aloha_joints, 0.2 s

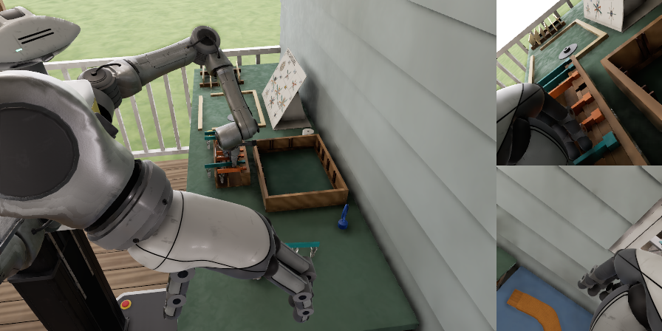R joints 5 97 44 112 99 -99 28, 443 -532 546, 0 0 -100, 100 0 0, 104, tips 9 -10 133, 25 112 135, 7 113 135, -11 113 131. L joints 86 59 -115 111 -110 89 -16, 471 354 72, 0 7 -100, 1 -100 -7, 16, tips 16 -35 134, 26 -67 135, 7 -67 135, -11 -44 71. Torso joints 772. Base. Camera 451 -730 852, 6 80 -59, 99 -10 -4
[1.504, 1.031, -1.999, 1.930, -1.920, 1.552, -0.276, 0.16, 0.016, -0.035, 0.134, 0.026, -0.067, 0.135, 0.007, -0.067, 0.135, -0.011, -0.044, 0.071, 0.092, 1.685, 0.763, 1.962, 1.726, -1.725, 0.495, 1.00, 0.009, -0.010, 0.133, 0.025, 0.112, 0.135, 0.007, 0.113, 0.135, -0.011, 0.113, 0.131, 0.772, 0.000, 0.000, 0.000]

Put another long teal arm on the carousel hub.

[1.504, 1.031, -1.999, 1.930, -1.920, 1.552, -0.276, 0.07, 0.016, -0.038, 0.134, 0.026, -0.062, 0.135, 0.007, -0.063, 0.135, -0.011, -0.044, 0.071, 0.092, 1.685, 0.763, 1.962, 1.726, -1.725, 0.495, 1.00, 0.009, -0.010, 0.133, 0.025, 0.112, 0.135, 0.007, 0.113, 0.135, -0.011, 0.113, 0.131, 0.772, 0.000, 0.000, 0.000]
